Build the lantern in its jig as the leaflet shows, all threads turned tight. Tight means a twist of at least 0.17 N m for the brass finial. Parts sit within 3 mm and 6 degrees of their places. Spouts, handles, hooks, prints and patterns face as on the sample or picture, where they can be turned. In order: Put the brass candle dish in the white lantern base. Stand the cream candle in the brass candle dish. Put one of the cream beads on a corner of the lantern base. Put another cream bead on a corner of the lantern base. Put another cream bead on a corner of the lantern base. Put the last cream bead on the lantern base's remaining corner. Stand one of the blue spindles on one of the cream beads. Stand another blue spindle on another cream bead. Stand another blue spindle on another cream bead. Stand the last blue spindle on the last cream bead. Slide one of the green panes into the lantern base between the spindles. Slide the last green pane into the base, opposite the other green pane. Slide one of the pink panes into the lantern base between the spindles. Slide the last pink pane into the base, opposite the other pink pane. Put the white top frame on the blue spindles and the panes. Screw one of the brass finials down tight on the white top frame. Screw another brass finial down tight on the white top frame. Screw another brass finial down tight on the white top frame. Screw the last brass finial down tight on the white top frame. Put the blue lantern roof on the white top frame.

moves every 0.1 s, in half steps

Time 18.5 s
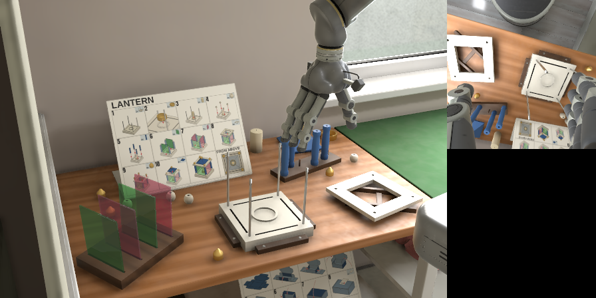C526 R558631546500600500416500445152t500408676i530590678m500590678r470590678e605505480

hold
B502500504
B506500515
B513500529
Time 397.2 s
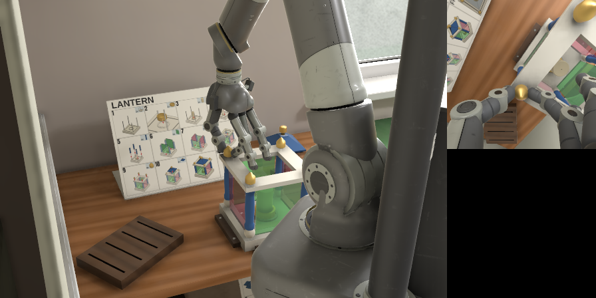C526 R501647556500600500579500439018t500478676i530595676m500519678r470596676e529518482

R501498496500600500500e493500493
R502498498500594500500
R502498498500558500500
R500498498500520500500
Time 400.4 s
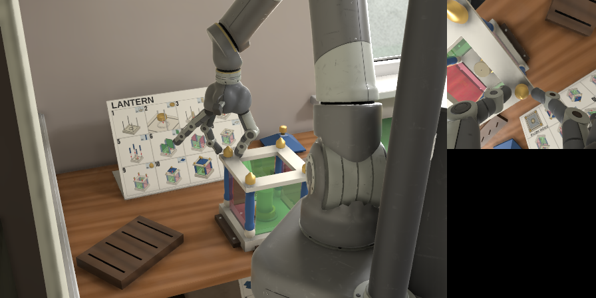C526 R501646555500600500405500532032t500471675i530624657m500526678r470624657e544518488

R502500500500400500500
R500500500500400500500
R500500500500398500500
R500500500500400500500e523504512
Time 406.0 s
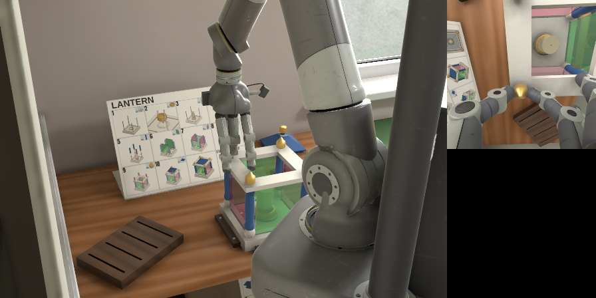C526 R501647555500600500527500404019t500477675i530594676m500519678r470595676e527518481

R500500500500486500500t500498500m500501500
R502500498500474500500t500497500m500502500
R502500500500444500500t500496500m500504500
R500500500500412500500t500496500i500502499m500505500r500502499
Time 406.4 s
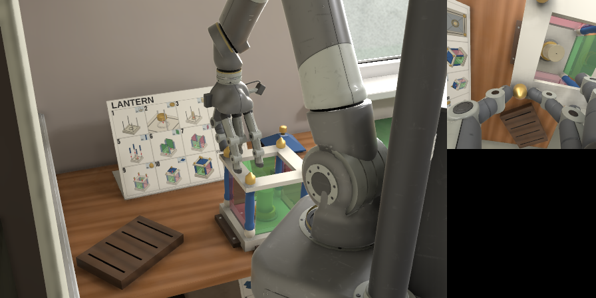C526 R501647555500600500557500418026t500473676i530594676m500522678r470595676e528518481

R500500502500398500500t500496500i500504498m500505500r500504498
R502500502500398500500t500499500i500513494r500513493
R502500500500398500500i500519489r500517490
R500500500500396500500i500516490m500501500r500516490
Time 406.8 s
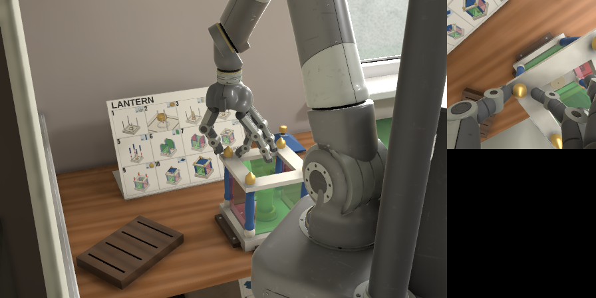C526 R501647555500600500598500482031t500471676i530609669m500526678r470609669e531518482

R500500502500398500500i500515490r500514491
R500500502500398500500i500510493r500510493e520500510
R500500502500398500500i500508494r500509493
R500498502500398500500i500505496
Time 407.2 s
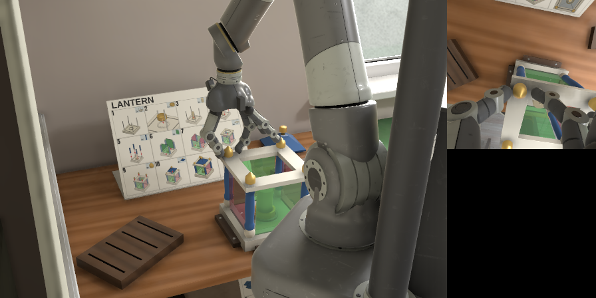C526 R502647556500600500582500557032t500471676i530621660m500526678r470622660e535518484

R500500500500398500500i500504497
R500500500500398500500r500502498
R500500502500398500500
R498500502500398500500
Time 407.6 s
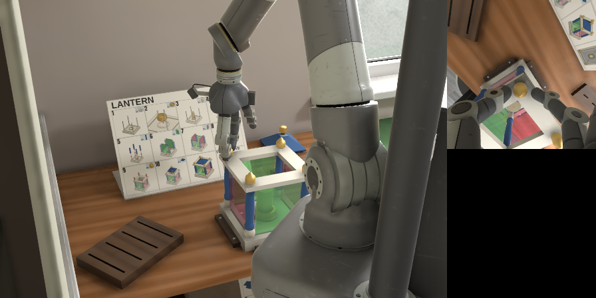C526 R501647556500600501518499598032t500471676i530625657m500526678r470624657e537518485

R498500500498398500500
R498500500498398500500
R500500500500398500500
R500498500500398500500e520500508
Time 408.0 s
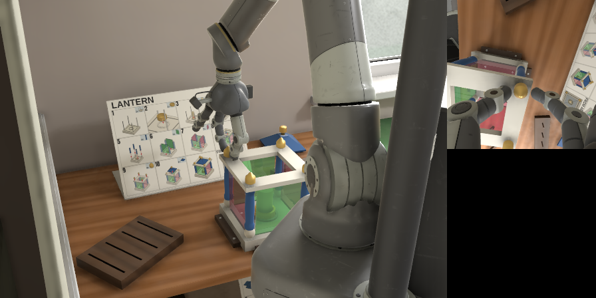C526 R501647556500600500443500582032t500471676i530625657m500526678r470624657e540518487

R498498498500398500500
R498500500500398500500
R498502498500398500500
R500500498500404500500
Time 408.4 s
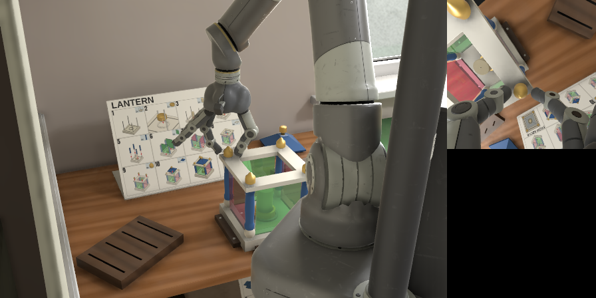C526 R500647556500600500402500518032t500471676i530625657m500526678r470624657e543518489

R502500500500434500500
R502500500500466500500
R500500500500486500500
R500500500500494500500
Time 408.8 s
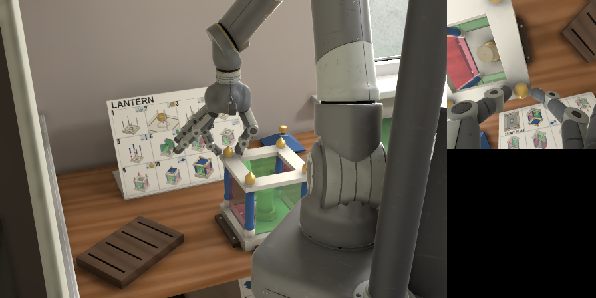C526 R501647556500600500400500493032t500471676i530625657m500526678r470624657e545519489

hold
hold
R500500498500504500500t500504500m500495500
R498500498500508500500t500505500
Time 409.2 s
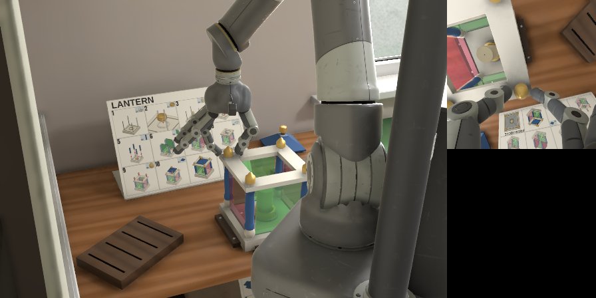C526 R501647555500600500400500494028t500473676i530625657m500524678r470624657e545519489

R498500498500514500500m500495500
R500502500500524500500t500505500m500495500
R500502500500554500500t500499500m500495500
R500500500500584500500t500501500m500499500
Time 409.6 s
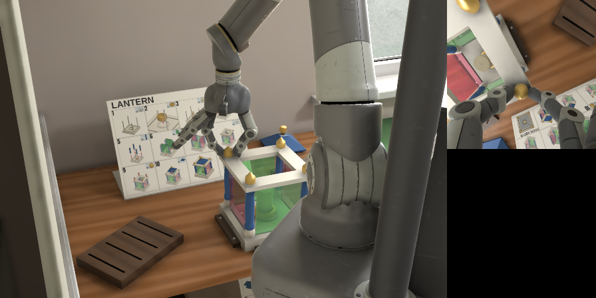C526 R501647556500600500403500526022t500475676i530625657m500520679r470624657e544519489

R500500500500598500500t500503499i500499501m500495498r500499501
R500500500500600500500t500507498i500496503m500491496r500495505e491500496
R500500500500598500500t500508497i500491507m500488495r500493506
R502500502500598500500i500492507r500493506
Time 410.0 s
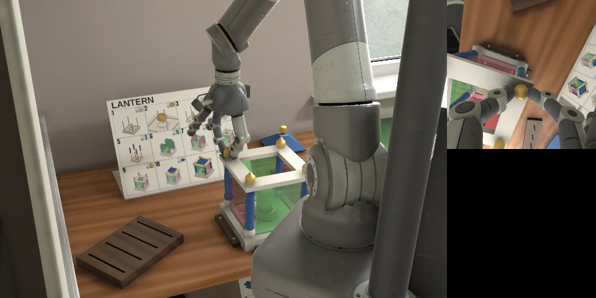C526 R500647556500600500447500585019t500477675i530619662m500519678r470620661e541518488

R502500502500600500500t500508498i500492506r500492506
R502498500500600500500i500492506r500492506
R502500500500600500500i500492506r500492506
R500500500500598500500i500492505r500492505
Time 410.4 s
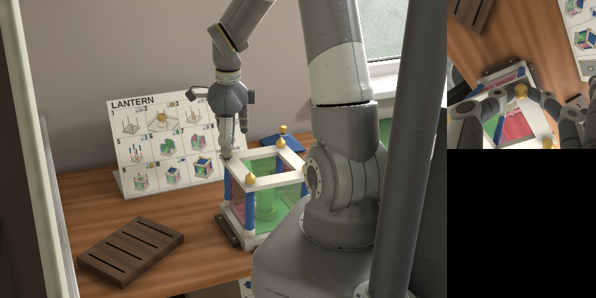C526 R501647556500600500521500598019t500477676i530610669m500519678r470611668e537518486

R502500500500600500500i500493504m500488496r500492505
R500500500500594500500i500497502r500493504
R500500498500564500500i500495502r500493504
R498502500502534500500
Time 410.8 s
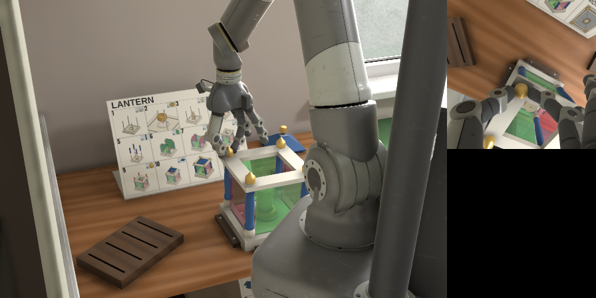C526 R501647556500600500569500573018t500478676i530605672m500519678r470603673e535518485

R500502500502516500500i500497502r500495502
R500502500500506500500i500495502r500496502
hold
Ri500498501r500496502
Ri500497501r500497501
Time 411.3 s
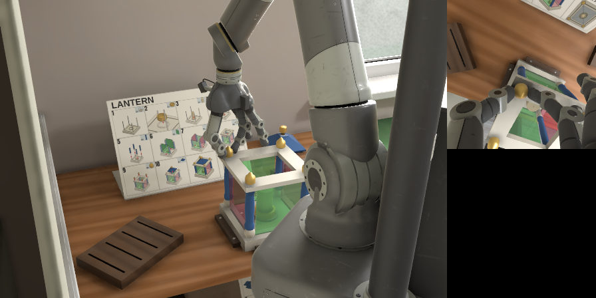C526 R501647556500600500574500567019t500477676i530598675m500519678r470596676e535518484

hold
Rt500510496i500499500m500484494r500501499
Rt500518492i500504498m500472487r500505497
R500502500500502500500t500527487i500504498m500459478r500504498
R500502500500504500500t500527487i500501500m500459477r500501500
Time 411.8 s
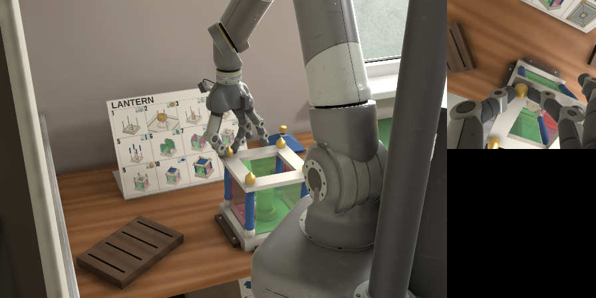C526 R501647556500600500575500567017t500478675i530598674m500518677r470599674e535518484

R500502500500506500500t500527487i500498501r500498501
R498502500500512500500i500497501r500497502
R498502500500524500500i500497501r500497501
R500502500500556500500e500500500
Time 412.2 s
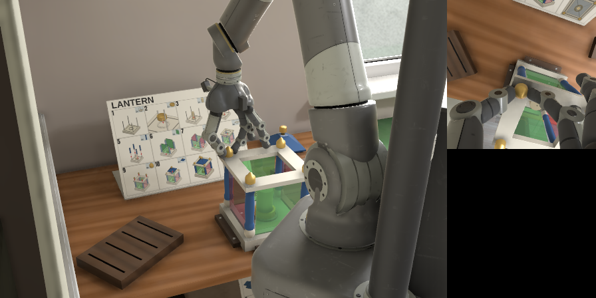C526 R501647555500600500584500555016t500479675i530595676m500518677r470596676e534518484

R500500500500584500500
R500502500500596500500
R500502500500594500500
R500500500500566500500
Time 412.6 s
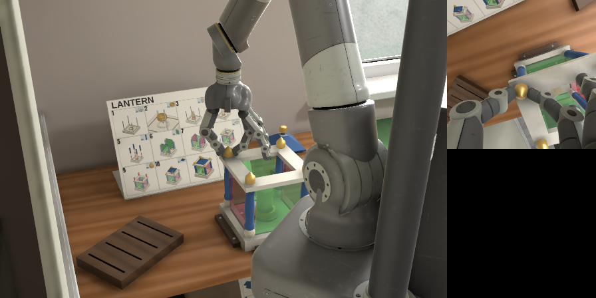C526 R501647555500600500600500491016t500479675i530595676m500518677r470595676e532518483

R500502500500534500500
R500502500500518500500
hold
hold
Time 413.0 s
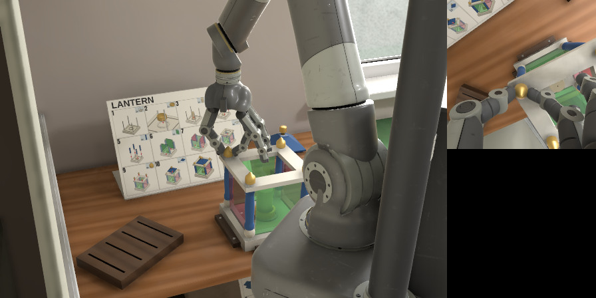C526 R501647555500600501598500481016t500479675i530595676m500518677r470595676e531518483

R500502500498512502500
R500502500498520502500
R500502500500520500500
R500502500500520500500
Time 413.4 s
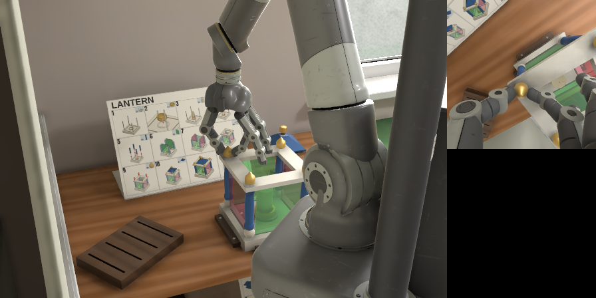C526 R501647555500600500595500470016t500479675i530595676m500518677r470595676e531518483

R502502502500522500500
R502502502500520500500
R502502502500514500500
R502502502500510500500
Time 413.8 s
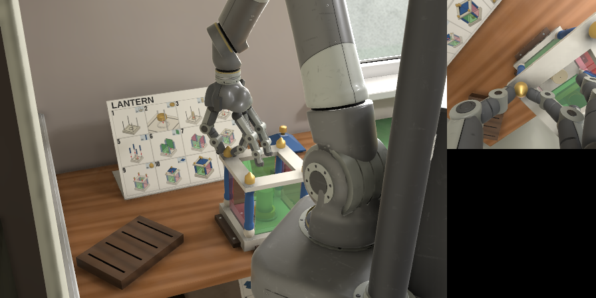C526 R501647555500600500591500460015t500479675i530595676m500517677r470595676e531518482

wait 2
Rt500521491m500470486
R503500504t500507497m500489496
Rt500499500m500501500
R503502504t500498500m500502500
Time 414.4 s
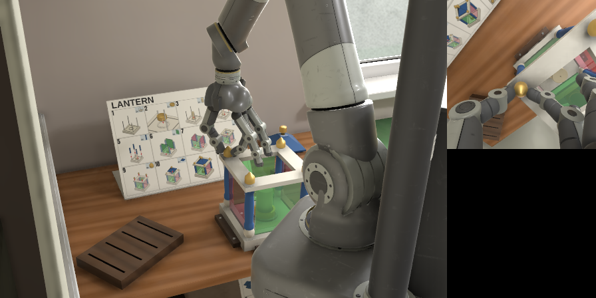C526 R501647555500600500591500458017t500478675i530595676m500518677r470595676e530518482

Rt500497500m500503500
Rt500496500m500503500
Rt500487500i500514493m500514500r500514493
Rt500483500i500520489m500516501r500517491
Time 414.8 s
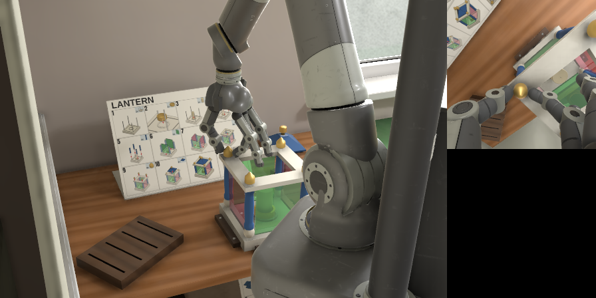C526 R501647555500600500591500458024t500474675i530596676m500522677r470595676e530518482

Rt500489501i500520488m500513501r500521488
Ri500515489r500516489
R500498500i500511491r500512490
R500486500
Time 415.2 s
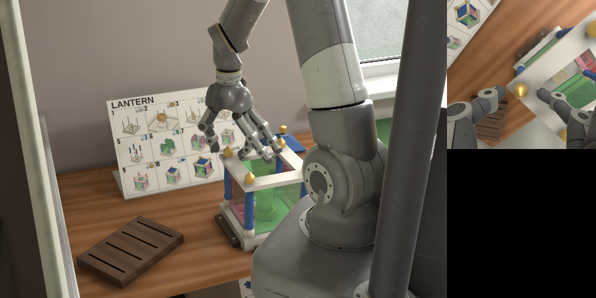C526 R501647555500600500591500458051t500461676i530618662m500536678r470619662e530518482

R500470502i500505496
R506448509502500500500r500506495
R513438526502498500500
R523446557504496497500
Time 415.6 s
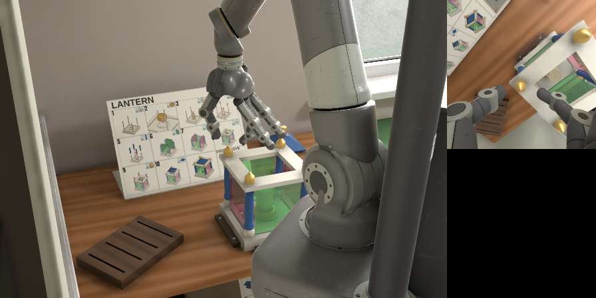C526 R502636558500600501591501458052t500461676i530625657m500536678r470621660e533516479

R535466585507496495500r500503497
R541486598507498495500
R543498597507498495500r500501499
R543506597509496496500r500503497e497526558
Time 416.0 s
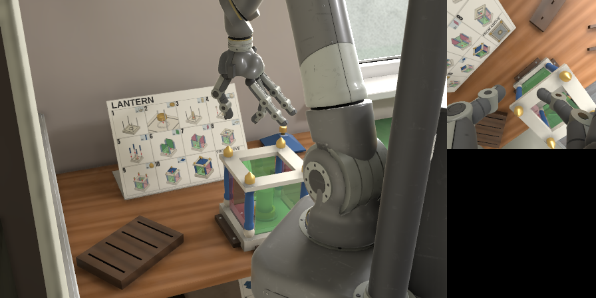C526 R511632578504600506592499460052t500461676i530625657m500536678r470622660e531520488

R541512598511496496500r500504496e499528557
R541516598511496496500e497532558
R541520598511496496500e495538560
R541524596511496496500r500504496e500542561
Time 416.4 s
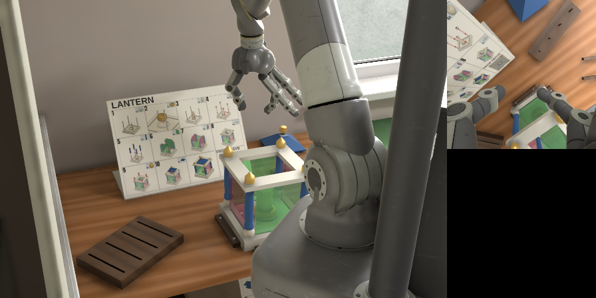C526 R520635599507599513593498463052t500461676i530625657m500536678r470622660e530528501

R541526596511496496500e502544561
R541530596511498496500e502548563
R539534594509498496500
R538536592509496496500
